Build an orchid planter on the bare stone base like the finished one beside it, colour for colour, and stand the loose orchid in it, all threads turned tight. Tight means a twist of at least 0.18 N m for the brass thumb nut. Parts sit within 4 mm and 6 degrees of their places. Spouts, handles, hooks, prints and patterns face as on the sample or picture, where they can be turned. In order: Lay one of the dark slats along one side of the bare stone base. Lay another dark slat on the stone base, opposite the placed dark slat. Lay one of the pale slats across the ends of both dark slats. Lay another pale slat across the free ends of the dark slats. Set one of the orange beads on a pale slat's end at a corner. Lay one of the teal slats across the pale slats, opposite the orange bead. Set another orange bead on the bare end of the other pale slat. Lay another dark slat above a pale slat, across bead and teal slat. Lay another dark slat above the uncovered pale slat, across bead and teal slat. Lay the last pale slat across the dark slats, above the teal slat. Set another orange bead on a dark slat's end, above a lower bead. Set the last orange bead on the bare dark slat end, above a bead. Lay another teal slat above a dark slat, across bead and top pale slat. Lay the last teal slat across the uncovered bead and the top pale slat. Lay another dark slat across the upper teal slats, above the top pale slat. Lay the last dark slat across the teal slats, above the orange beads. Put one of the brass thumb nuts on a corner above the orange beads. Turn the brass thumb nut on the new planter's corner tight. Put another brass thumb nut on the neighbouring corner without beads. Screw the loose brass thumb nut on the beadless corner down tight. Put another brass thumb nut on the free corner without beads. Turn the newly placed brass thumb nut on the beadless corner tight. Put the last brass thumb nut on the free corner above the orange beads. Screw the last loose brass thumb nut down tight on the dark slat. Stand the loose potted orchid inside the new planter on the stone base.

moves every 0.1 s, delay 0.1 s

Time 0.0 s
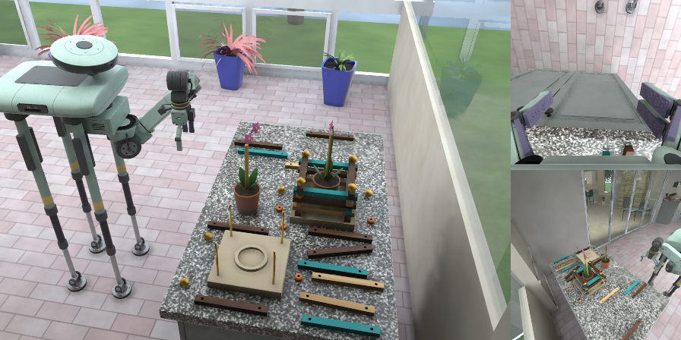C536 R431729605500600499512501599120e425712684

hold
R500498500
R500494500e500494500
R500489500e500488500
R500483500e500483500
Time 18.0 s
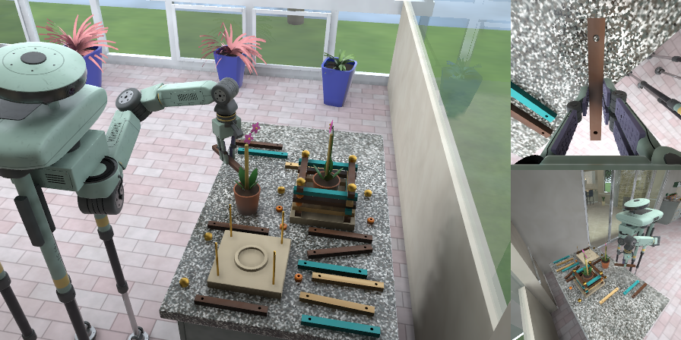C536 R473719566501600500416501446019e391686594

R481490469499516501500
R488489461500514500500
R494489453500513500500
R499489449499511501500e528492494
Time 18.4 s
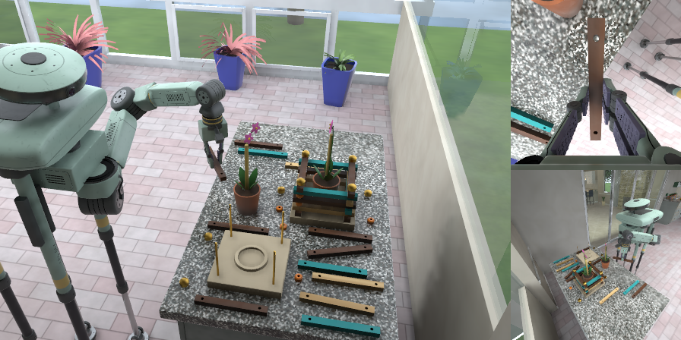C536 R464715553501600500406501467019e389684593

R502488448499510501500e536493492
R504489449499509500500e541497491
R504489448499509500500e544497487
R505490448500509500500e543493483
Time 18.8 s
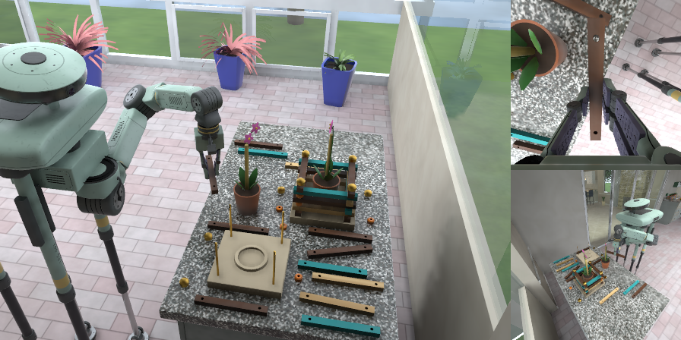C536 R464710531500600500402500482019e403681590

R505489448500509500500e541490479
R505489448499509500500
R505490450499508500500
R506490450499508500500
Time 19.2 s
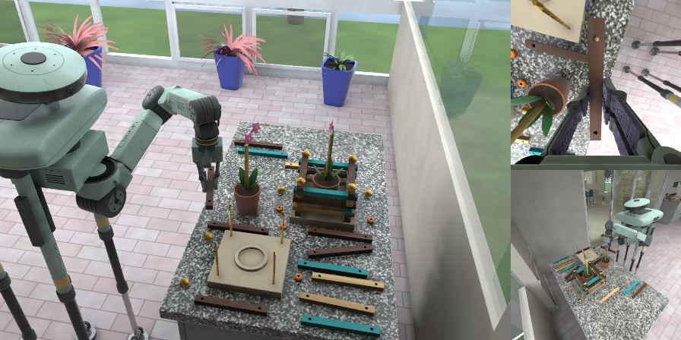C536 R465705508500600500400500496019e421676580

R506490449499509499500
R506490448499509499500e540495463
R506490449500508500500e540499461
R507492454500507500500
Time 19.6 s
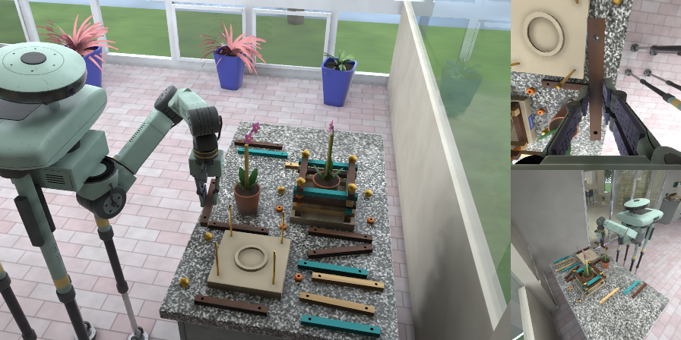C536 R466701488500600500400500507019e436671565

R506493459499507499500e525498466
R504495471499505499500e523507475
R504498481499504500500e517507482
R503499490e508502490
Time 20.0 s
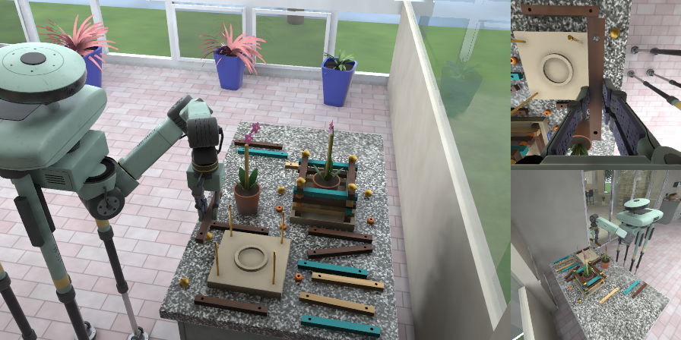C536 R468698469500600500402500518019e447671549

R500499496
hold
R500500500
hold
